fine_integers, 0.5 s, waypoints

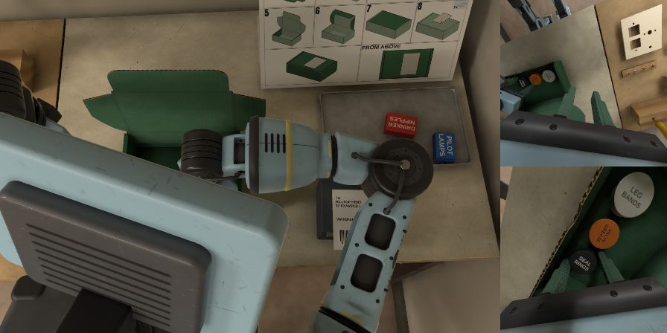R 413 -80 20, -1 1 -100, 71 70 0, 53. L 434 166 202, 0 -1 -100, 50 87 0, 30. Base. Camera 133 -169 978, 33 1 -94, 0 -100 -1
41348,-7966,2009,-12049,-28869,-141,5333,43400,16619,20227,8127,30295,-69,2987,0,0,0

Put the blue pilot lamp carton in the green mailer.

41738,-9679,10000,-12052,-28872,-139,5334,43407,16617,20226,8127,30295,-70,2986,2,-2,0
